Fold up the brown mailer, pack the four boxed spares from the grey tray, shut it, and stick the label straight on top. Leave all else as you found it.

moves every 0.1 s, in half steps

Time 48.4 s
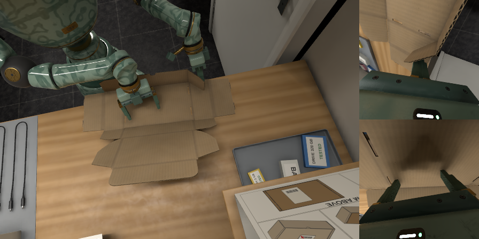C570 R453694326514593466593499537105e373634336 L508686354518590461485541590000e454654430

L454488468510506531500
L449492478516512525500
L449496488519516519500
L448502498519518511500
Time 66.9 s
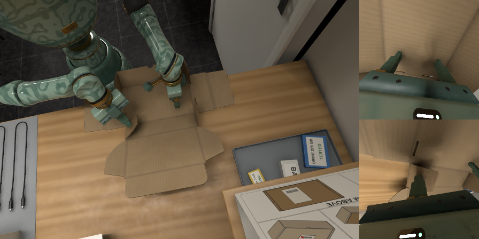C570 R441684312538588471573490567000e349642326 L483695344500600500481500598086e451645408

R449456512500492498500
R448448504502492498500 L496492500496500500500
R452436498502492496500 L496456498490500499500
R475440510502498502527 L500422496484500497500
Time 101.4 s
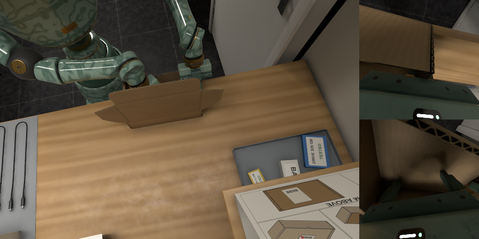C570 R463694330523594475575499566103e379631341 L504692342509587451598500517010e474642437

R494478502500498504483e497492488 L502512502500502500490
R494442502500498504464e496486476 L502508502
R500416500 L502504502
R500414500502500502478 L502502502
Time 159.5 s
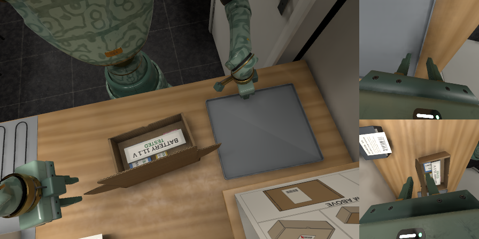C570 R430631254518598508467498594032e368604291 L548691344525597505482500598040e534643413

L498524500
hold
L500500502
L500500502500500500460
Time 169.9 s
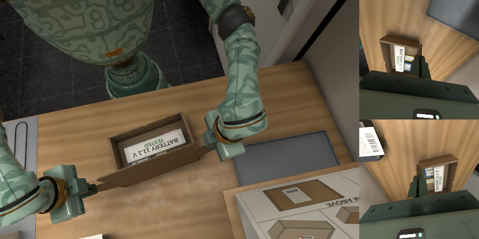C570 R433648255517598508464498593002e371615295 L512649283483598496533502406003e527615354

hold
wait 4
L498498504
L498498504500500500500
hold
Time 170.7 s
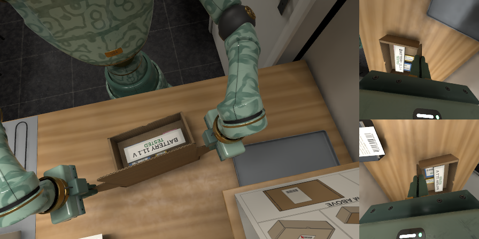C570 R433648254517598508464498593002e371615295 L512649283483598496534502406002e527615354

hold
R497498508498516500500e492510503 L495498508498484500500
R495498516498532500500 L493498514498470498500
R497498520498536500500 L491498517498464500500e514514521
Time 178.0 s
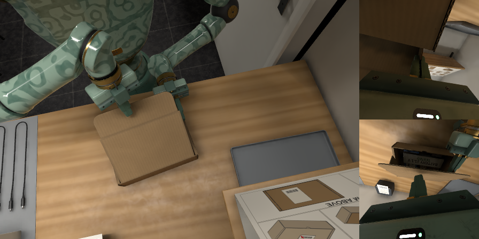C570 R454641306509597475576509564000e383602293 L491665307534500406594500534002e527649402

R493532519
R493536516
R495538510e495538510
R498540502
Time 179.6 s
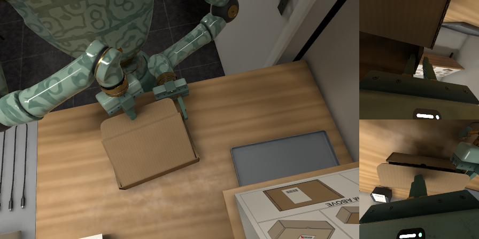C570 R453656308509597476576509564000e381615296 L491666307534500406594500534020e527648402

R498506502 L482498553502500500500
R498508506 L493494564510500503500
R497508508 L519486544519502509500e536472533
R497508508 L539482519527502514500e549456518
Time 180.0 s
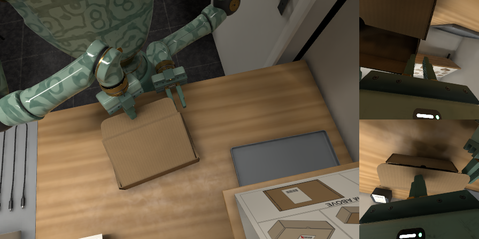C570 R453657309509597475576509564000e381616296 L491664317533509406594501533020e531646409

R498510506500498500500 L548480504533502515500
R498508506 L545480491535502515505
L534482476535502515500
R498500502 L525484462535502515505
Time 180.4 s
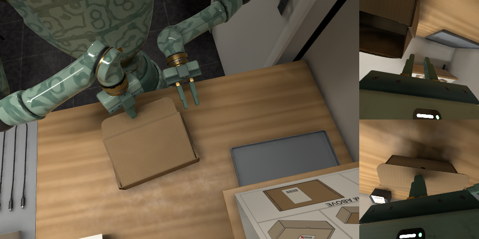C570 R452658310509596475576509565000e381617297 L500660315530536411594503533025e540637409

L520486451535504515500e520472445
L516486445535504517506e515472435
L514486443537502517500e507474432
L514488445537502515505e501472430
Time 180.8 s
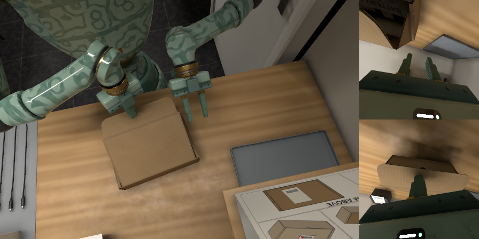C570 R452658310509597476576509565000e381617297 L504657305523558422594506532036e543631396

L514488447537502515500
L514486447537502517507
L510488447535502517500
L500494446535502515511
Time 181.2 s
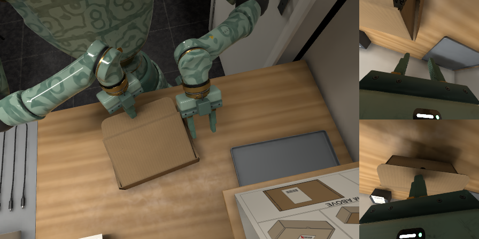C570 R452658310509597476576509565000e381617297 L507654292512581443594509533048e541625381

L484504443535502515500
L465518437533504516516
L447530434533502516500
L439536431533502515517
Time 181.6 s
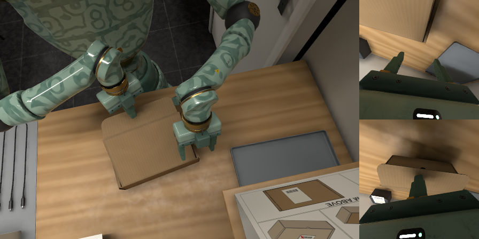C570 R452658310509597476576509565000e381617297 L501658278500594466593513534075e530621361

L433540429533502513500
L438546441527502510507
L449554458519500509500
L464564477512500505500
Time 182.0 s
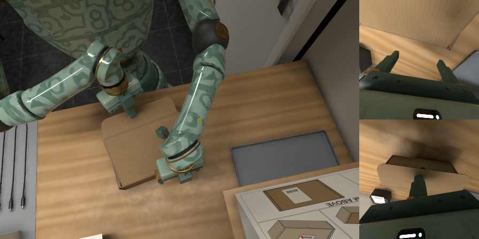C570 R452658310509597476576509565000e381617297 L489666266491598485593514535100e508615343

L474574496
L483566511
L489542519
L490520525498500500500
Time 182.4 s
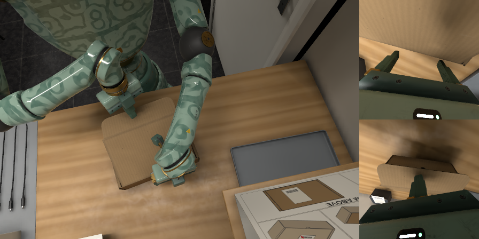C570 R452658310509597476576509565000e381617297 L483680266490599489592514536100e502620343

L488508529
L490502523
L495500514
hold
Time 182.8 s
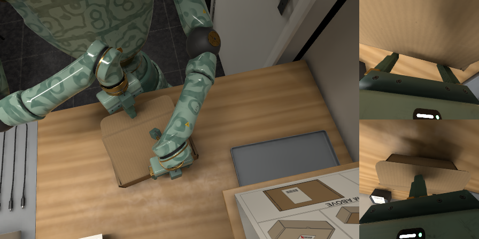C570 R452658310509597476575509565000e381617297 L482681270490599488592514536100e506623346

hold
hold
R499508492
R499516482500498500500
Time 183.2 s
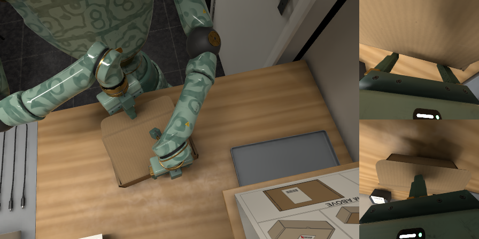C570 R452659310509597476575509565000e380617297 L482681270490599488592514536100e506623346

R502522478e491528511
R504524476
R506526472
R508524473
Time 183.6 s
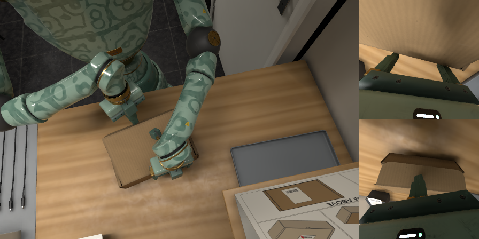C570 R453664306510597477575508566000e379622299 L482681270490599488592514537099e506623346

R505516480
R501506488
hold
hold
hold
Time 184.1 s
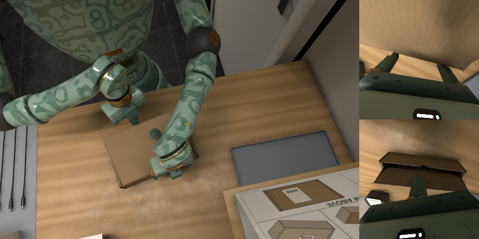C570 R454665305510597477575508566000e379623300 L482681270490599488592514537099e506623346

R498516496
R496528498
R496530502
R494528502
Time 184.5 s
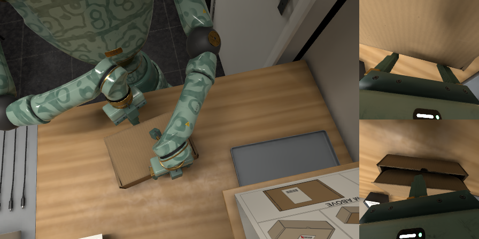C570 R453669306510597477575508566000e378626301 L482681270490599488592514537099e506623346

R496518500498500500500
hold
R498502496
hold
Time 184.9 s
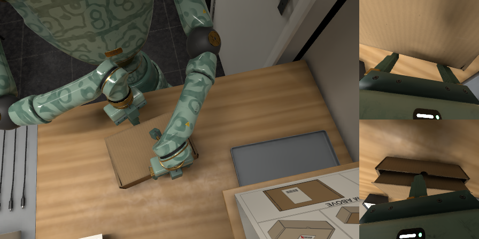C570 R453671307510597477575508566000e378627302 L482681270490599488592514537099e506623346

hold
R491492517 L518484501
R481476539 L542466503
R485442535 L563448513
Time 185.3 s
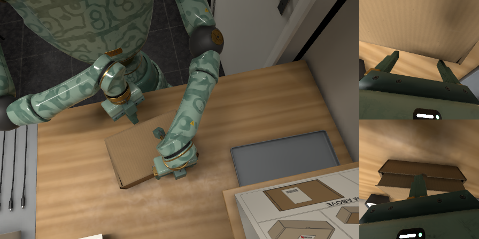C570 R451670309510597476575509566000e377626301 L485679270490599488592514536100e509622347

R497418514e516440471 L572442523
R507426488502500502500e516448477 L572442527500502500500
R515452465504500502500 L562450527500506500491
R522482444506500502500 L544462525498516498500
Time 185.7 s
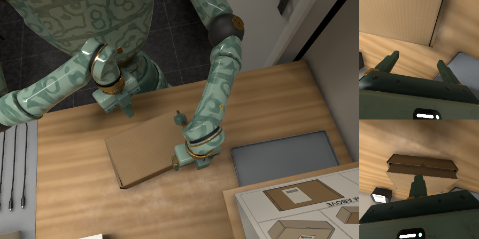C570 R451655308509597477575509566000e380616296 L501666276489599488593514534091e522619352

R527504432506500502500 L526476524494524498488
R520520447504500502500 L510488523492528495500
R510530475502500500500 L500494522492532495490
R500538498e497536516 L496496524492534495500
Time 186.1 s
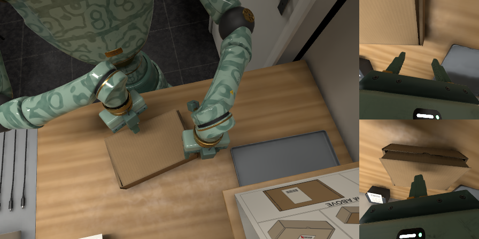C570 R456658297507598481575507566000e381619298 L504662280490598484598512512069e528620358

R495542514e495540520 L496496522492536495489
R495544518 L498498522492536495500
R495546514 L498496522490534497489
R495542510 L496496522490534497500
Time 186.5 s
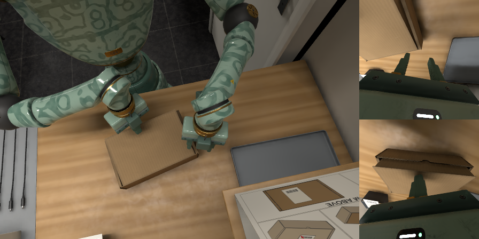C570 R455668300508598480575507566000e380626302 L504661285488597480598509485047e532622363

R495536508 L498496522492534495490
R498532506 L496496522492534495500
R498528504 L496498524492534495489
R498516504 L496496524490534495500
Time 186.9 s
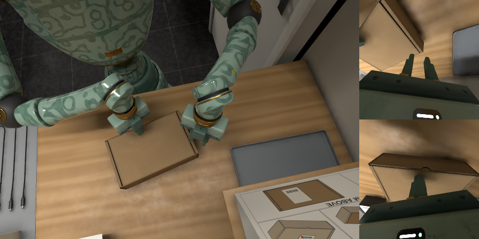C570 R455675301508598480575507566000e379631304 L503661290486596477591503459026e535624369

L497496520492532497500
L499498514496520498500
L500500506498508500500
hold
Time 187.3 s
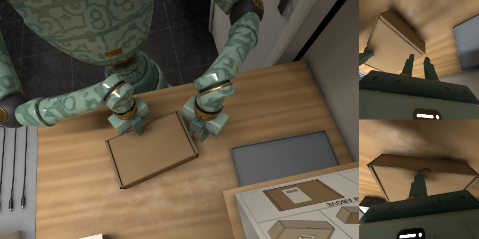C570 R454676301508598480575507566000e379631304 L503661293484596475584500445026e537624372

hold
hold
R496462496492490503500
R493426485481480507510
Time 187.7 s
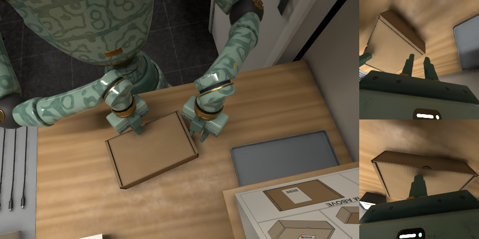C570 R454670300508597476571511569000e379629303 L503661293484596475584500445026e537625372

R483434463475476506506
R468464441473476506500
R459484427473474508506e452502494
R458494421473474508507
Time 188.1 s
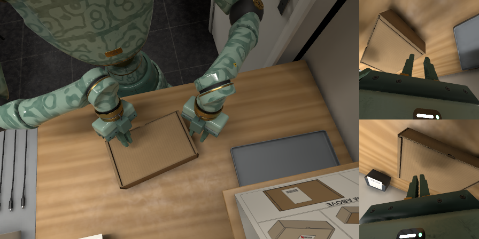C570 R447663287509591459556529578008e373624299 L503661293484596475584500445026e537625372

R458496421473474506500 L500498500
R458494423471474506504
R458496423471474506500
R458496423473474506503
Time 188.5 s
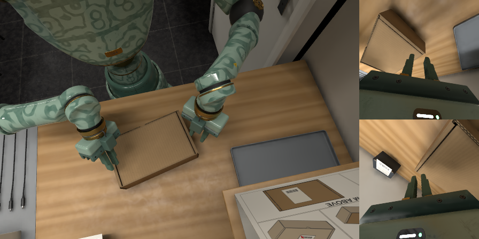C570 R438663270515581444538548579015e359624299 L503660293484596475584500445026e537624372

R458496423473474506500
R458494423471474506503
R458494423471474506500
R458494423473474506503
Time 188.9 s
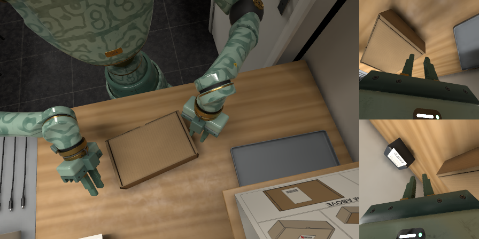C570 R429662252524569432521565573021e346620300 L503660293484596475584500445026e537625372

R459496425473474506500
R460496423473474506503
R459494425474474504500e457474507
R461494431476476504500
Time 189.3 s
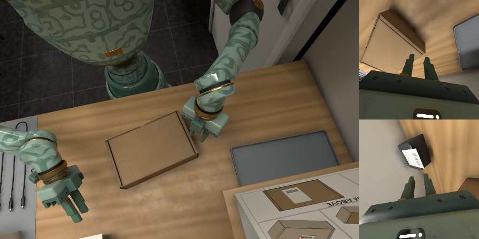C570 R420661236535556425504579561024e336615302 L503660293484596475584500445026e537625372

R475496458484484503500
R491496487
R500498500
hold
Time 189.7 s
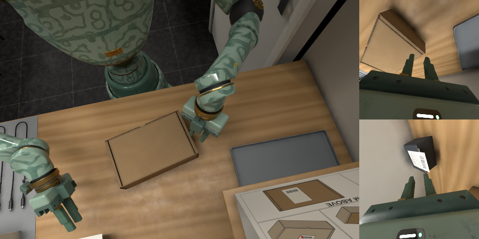C570 R418661232538553424500582557024e333614302 L503660293484596475584500445026e537625372

R500502500498500500503
R496516496484498501500
R494530494472494500500
R494536496466492499500
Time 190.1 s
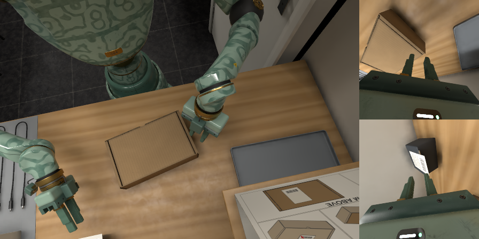C570 R417665231540542418499589545027e333618304 L503660293484596475584500445026e537625372

R494534496464492501503
R496534494466492501500
R501532492470492500500
R507524482480494501500
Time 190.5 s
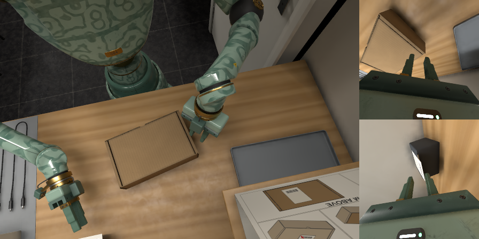C570 R417672228544523413496597523030e335629310 L503660293484596475584500445026e537625372

R514518471490498499500
R517512465496500500500
R517508465498500500470
R512500477
